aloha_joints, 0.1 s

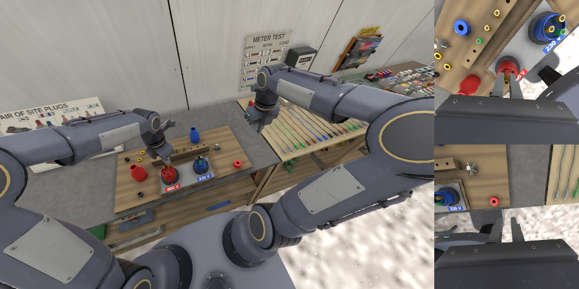R joints 11 1 8 101 -21 78 1, 370 -313 249, 0 0 -100, 0 -100 0, 17. L joints -28 28 -2 100 -19 62 -18, 423 65 157, 0 0 -100, -81 -58 0, 11. Torso joints 531. Base. Camera 43 -26 678, 58 -21 -78, -34 -94 0
[-0.495, 0.492, -0.038, 1.752, -0.335, 1.079, -0.306, 0.10, 0.197, 0.012, 0.140, 1.764, -0.359, 1.360, 0.016, 0.15, 0.531, 0.000, 0.000, 0.000]

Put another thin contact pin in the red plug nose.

[-0.487, 0.514, -0.042, 1.773, -0.342, 1.035, -0.301, 0.00, 0.197, 0.012, 0.140, 1.764, -0.359, 1.360, 0.016, 0.15, 0.531, 0.000, 0.000, 0.000]
